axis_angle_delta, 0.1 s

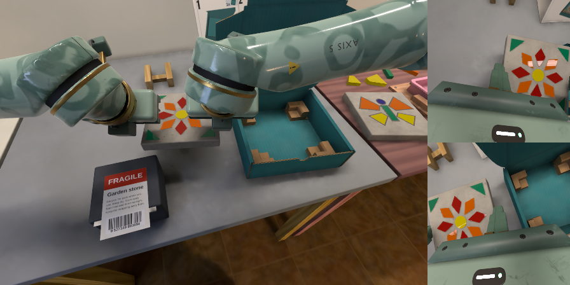R 520 -14 112, 56 -1 -83, -1 -100 1, 0. L 511 149 111, 57 2 -82, 2 -100 -1, 0. Base. Head 0 52. Camera 215 0 408, 61 0 -79, 0 -100 0

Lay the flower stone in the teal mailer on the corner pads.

right position: -0.2 1.2 0.4; rotation: 0.70 -0.30 0.65 2.5; gripper: 0.0
left position: -0.1 -1.1 0.4; rotation: -0.61 -0.23 -0.76 2.6; gripper: 0.0
base: 0.0 -0.1 0.1
